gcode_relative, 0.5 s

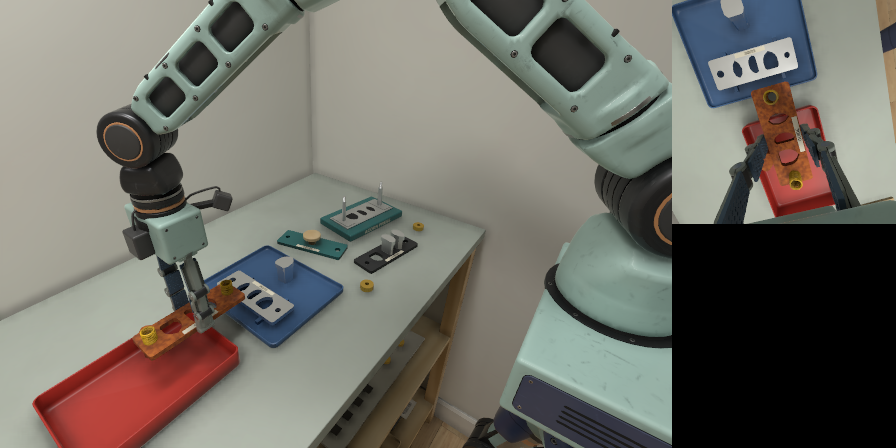R 535 266 98, -2 -1 -100, -100 4 2, 57. Base. Camera 98 471 514, 51 -68 -52, -80 -61 1

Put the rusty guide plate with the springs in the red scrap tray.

G91 G1 X-4.3 Y84.1 Z-25.1 A0.0 B0.0 C1.2 S48.4
